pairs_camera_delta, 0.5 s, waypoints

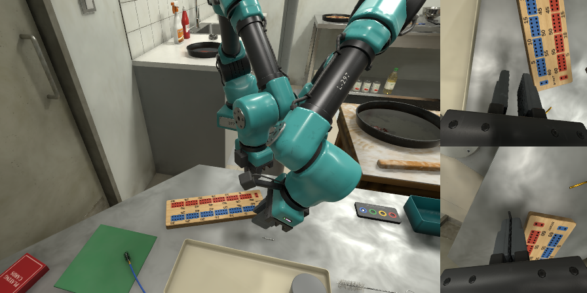R 89 77 669, 7 80 59, 51 48 -71, 1. L 93 154 542, -47 60 65, 22 -64 74, 16. Camera 503, -1 -81 -58

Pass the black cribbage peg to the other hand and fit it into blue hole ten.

R: position x=-39 y=-12 z=-29 rotation rx=+5.0 ry=+19.6 rz=-4.5 grip=-1 | L: position x=-4 y=-40 z=+12 rotation rx=+18.7 ry=-22.5 rz=-11.7
